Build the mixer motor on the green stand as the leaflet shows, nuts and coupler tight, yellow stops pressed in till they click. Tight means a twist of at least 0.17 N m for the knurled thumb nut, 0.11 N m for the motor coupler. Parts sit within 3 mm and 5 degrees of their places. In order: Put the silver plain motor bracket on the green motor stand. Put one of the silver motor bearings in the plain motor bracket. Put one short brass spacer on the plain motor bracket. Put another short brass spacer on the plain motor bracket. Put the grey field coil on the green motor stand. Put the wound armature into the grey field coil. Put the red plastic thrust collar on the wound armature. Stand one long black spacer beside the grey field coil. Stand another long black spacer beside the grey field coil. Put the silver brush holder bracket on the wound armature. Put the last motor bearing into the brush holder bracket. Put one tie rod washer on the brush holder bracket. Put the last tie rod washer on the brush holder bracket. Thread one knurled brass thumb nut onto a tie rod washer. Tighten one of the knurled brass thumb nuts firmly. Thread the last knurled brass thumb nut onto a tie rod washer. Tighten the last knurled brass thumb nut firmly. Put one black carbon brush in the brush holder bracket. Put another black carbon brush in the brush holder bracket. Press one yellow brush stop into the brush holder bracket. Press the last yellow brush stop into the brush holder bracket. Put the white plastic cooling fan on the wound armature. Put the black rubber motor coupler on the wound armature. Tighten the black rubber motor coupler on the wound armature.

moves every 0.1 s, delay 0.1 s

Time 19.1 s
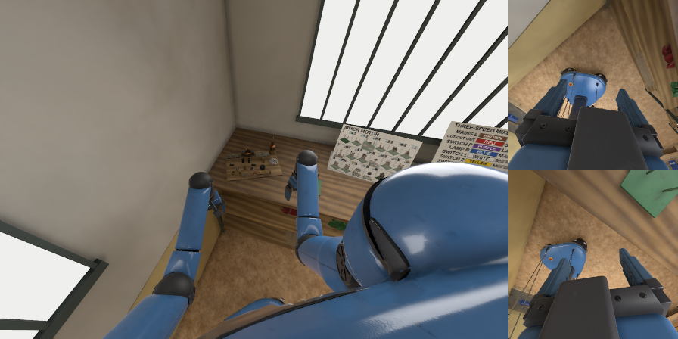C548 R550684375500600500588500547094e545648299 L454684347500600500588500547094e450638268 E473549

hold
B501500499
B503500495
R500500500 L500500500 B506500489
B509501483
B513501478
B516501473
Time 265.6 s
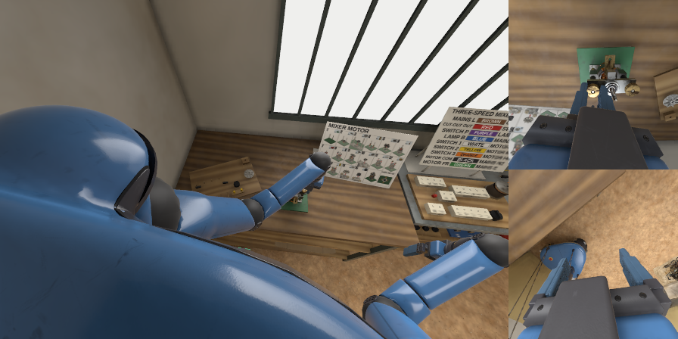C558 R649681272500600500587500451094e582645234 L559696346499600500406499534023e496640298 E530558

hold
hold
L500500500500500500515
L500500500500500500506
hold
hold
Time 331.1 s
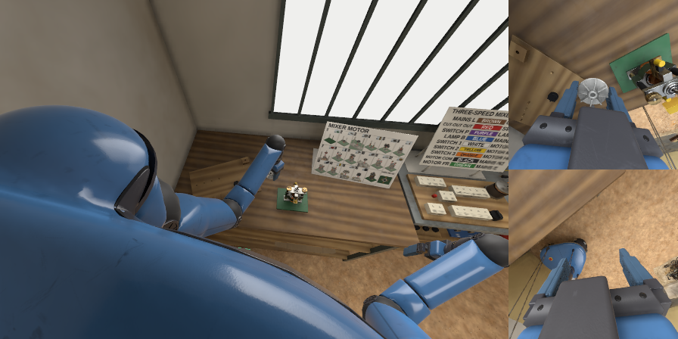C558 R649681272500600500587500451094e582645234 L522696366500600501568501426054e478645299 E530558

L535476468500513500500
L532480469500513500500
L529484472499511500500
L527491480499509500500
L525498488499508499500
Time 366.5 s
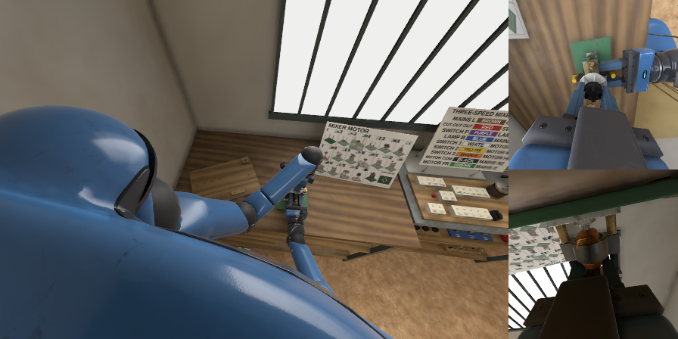C558 R550706349510503599400500510032e552650232 L550690347499600500449499414032e490642296 E530558

L500500500500555500500
L500500500500555500500
L500500500500555500500
L500500500500555500500
L500500500500552500500
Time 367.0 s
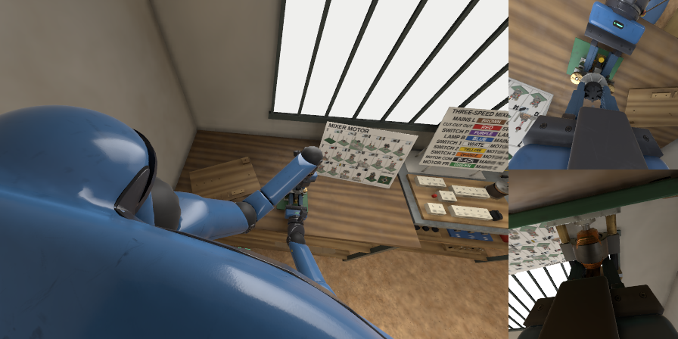C558 R550706349510503599400500510032e552650232 L550690347500600500400500501032e490642296 E530558

L500500500500547500500
L500500500500534500500
L500500500500515500500
L499500500500504500500
hold
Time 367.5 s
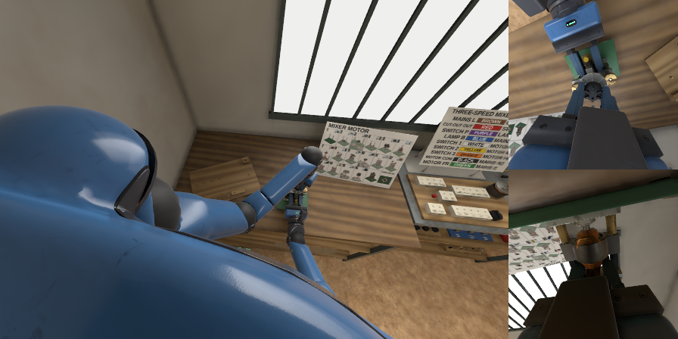C558 R550706349510503599400500510032e552650233 L550690347500600500418500558032e490643296 E530558

hold
L500500500500499500515
L500500500500499500507
hold
hold
hold
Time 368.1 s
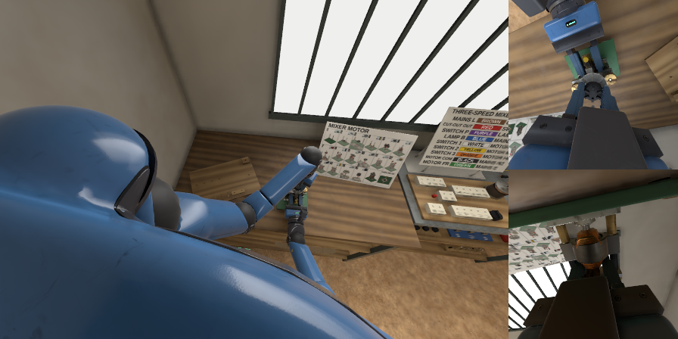C558 R550706349510503599400501510032e552650232 L550690347500600500418500558032e490643296 E530558

hold
L500500500500491500500
L500500500500474500500
L500500500500459500500
L500500500500450500500
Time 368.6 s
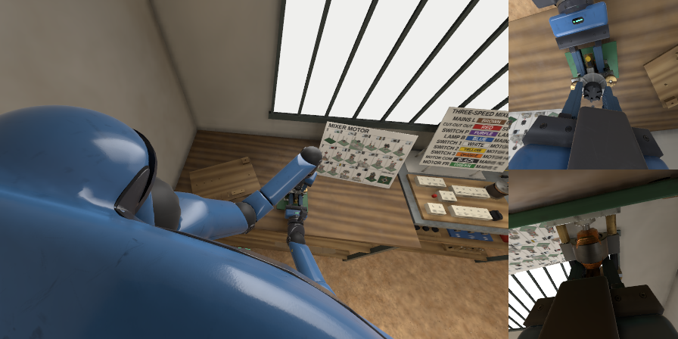C558 R550706349510503599400501510032e552650232 L550690347500600500409500542039e490643296 E530558

L500499500500446500500
L500499499500445501500
L500500499500446501500
L500500500500446500500
L500500500500445500500
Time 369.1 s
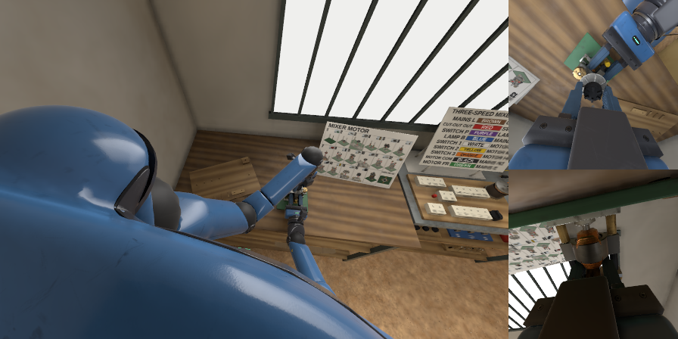C558 R550706349510503599400501510032e552650232 L550690347499600500416500446039e490642296 E530558

L500500500500445500500
L500500500500445500500
L500499500500445500500
L500499500500445500500
L500500500500445500500
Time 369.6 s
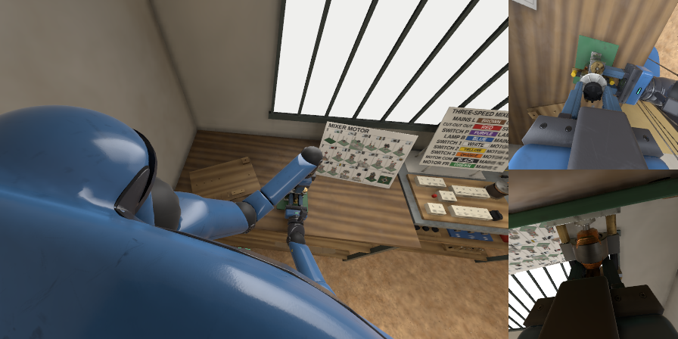C558 R550706349510503599400501510032e552650232 L550690347500600500515500401039e490642296 E530558

L500500500500446500500
L500500500500446500500
L500500500500445500500
L500500500500445500500
L500500500500445500500
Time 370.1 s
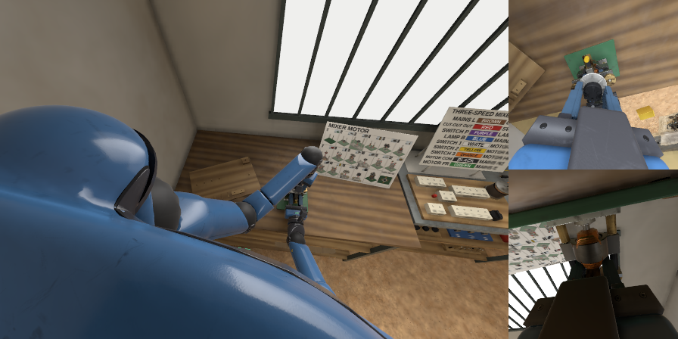C558 R550706349510503599400501510032e552650232 L550690347500600500588500453039e490642296 E530558

L500500500500445500500
L500500500500445500500
L500499500500445500500
L500499500500446500500
L500500500500445500500
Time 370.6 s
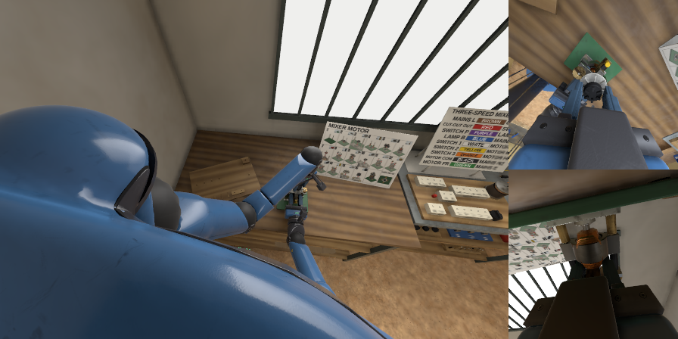C558 R550706349510503599400501510032e552650232 L550690347500600500585500553039e490642296 E530558

L500500500500445500500
L500500500500446500500
L500500500500448500500
L500500500500453500500
L500500500501466500500
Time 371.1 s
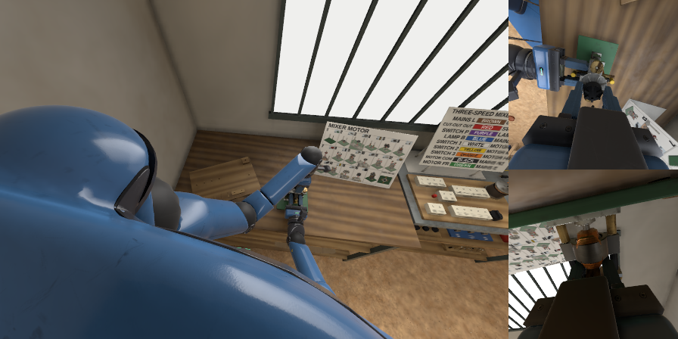C558 R550706349510503599400501510032e552650232 L550690347500600500499500600039e490642296 E530558

L500500500501484500500
L500499499500496500500
hold
L500500500500500500461
hold
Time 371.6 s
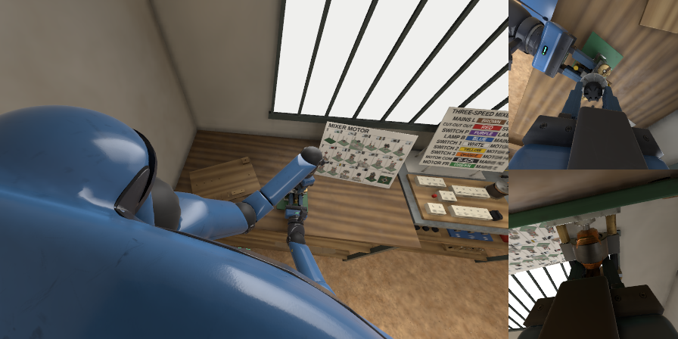C558 R550706349510503599400501510032e552650232 L550690347500600500468500595039e490643296 E530558

hold
hold
hold
hold
L500500500500510500500
L500500500500527500500
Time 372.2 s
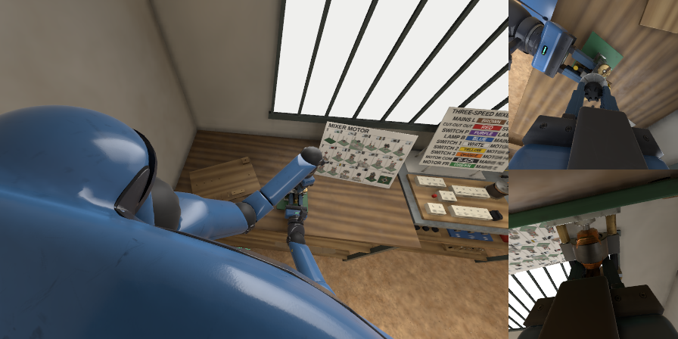C558 R550706349510503599400501510032e552650232 L550690347500600500468500595032e490643296 E530558

L500500500500542500500
L500500500500550500500
L500500500500553500500
L500500500500555500500
L500500500500555500500
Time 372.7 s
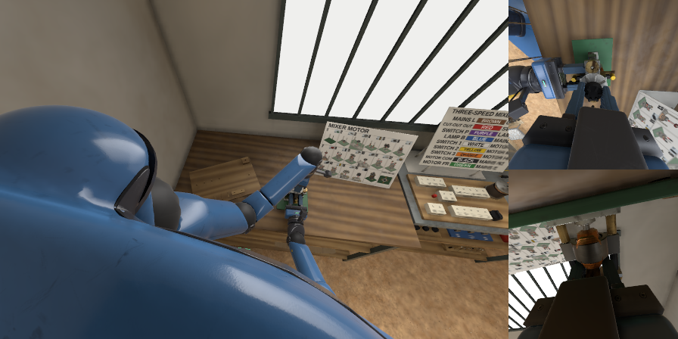C558 R550706349510503599400501510032e552650232 L550690347500600500543500590032e490643296 E530558

L500500500500555500500
L500500500500555500500
L500500500500555500500
L500500500500555500500
L500500500500555500500
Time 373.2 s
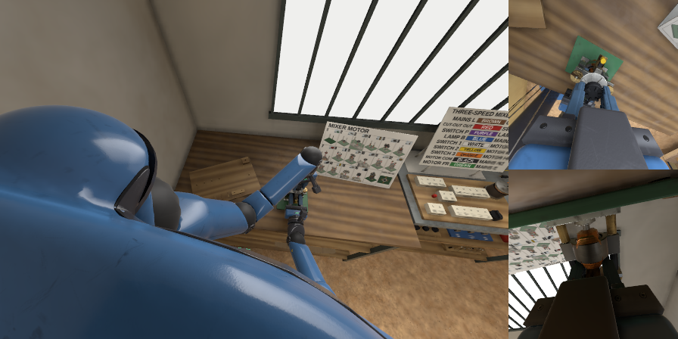C558 R550706349510503599400501510032e552650232 L550690347500600500600500508032e490643296 E530558

L500500500500555500500
L500500500500555500500
L500500500500554500500
L500500500500555500500
L500500500500555500500
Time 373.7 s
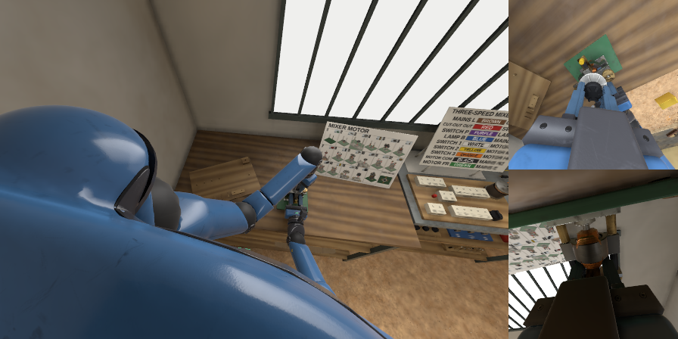C558 R550706349510503599400500510032e552650232 L550690347500600500557500418032e490643296 E530558

L500500500500555500500
L500500500500555500500
L500500500500555500500
L500500500500555500500
L500500500500554500500
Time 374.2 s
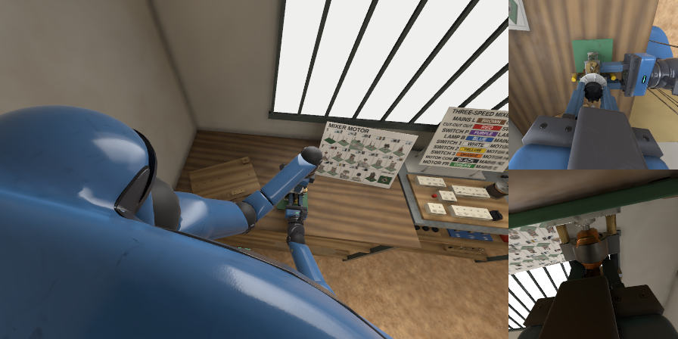C558 R550706349510503599400500510032e552650232 L550690347500600500458500409032e490643296 E530558

L500500500500554500500
L500500500500555500500
L500500500500555500500
L500500500500555500500
L500500500500552500500
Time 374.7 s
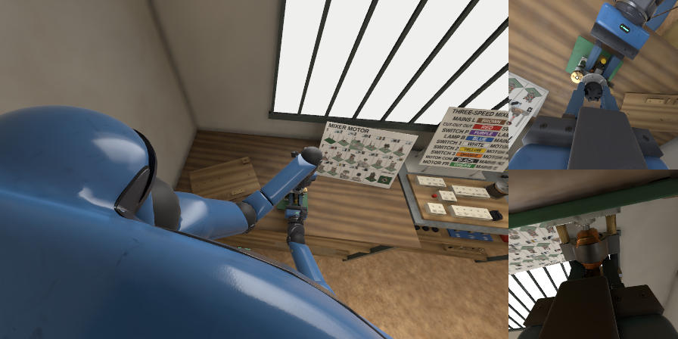C558 R550706349510503599400500510032e552650232 L550690347500600500400500490032e490643296 E530558

L500500500500547500500
L500500500500534500500
L500500500500516500500
hold
hold
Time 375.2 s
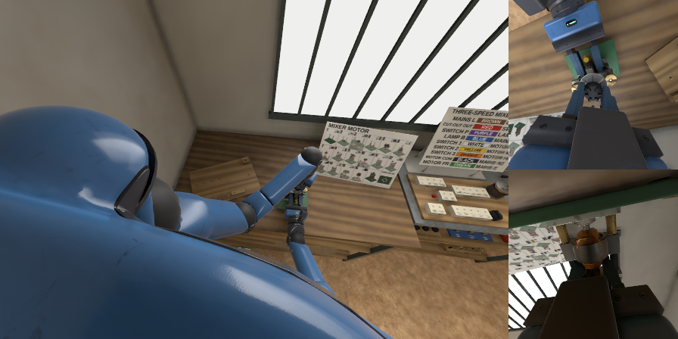C558 R550706349510503599400501510032e552650232 L550690347500600500419500558032e490643296 E530558

L500500500500500500514
L500500500500500500507
hold
hold
hold
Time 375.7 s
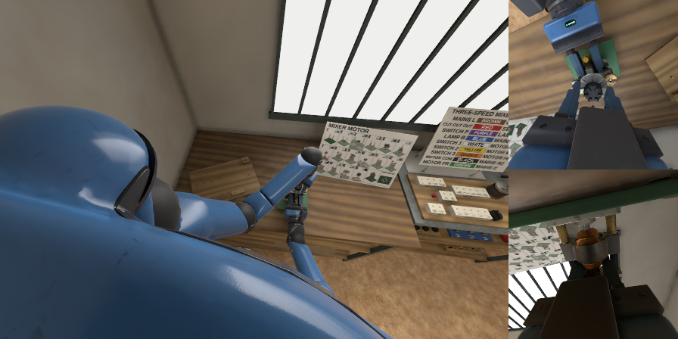C558 R550706349510503599400501510032e552650232 L550690347500600500419500558046e490643296 E530558

hold
L500499500500497500500
L500499500500482500500
L500500500500465500500
L500500500500454500500
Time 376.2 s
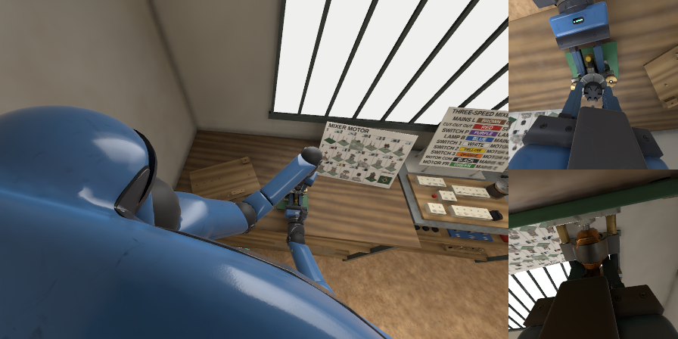C558 R550706349510503599400501510032e552650232 L550690347500600500409500541039e490643296 E530558

L500500500500448500500
L500500500500446500500
L500500500500445500500
L500499500500445500500
L500499500500445500500
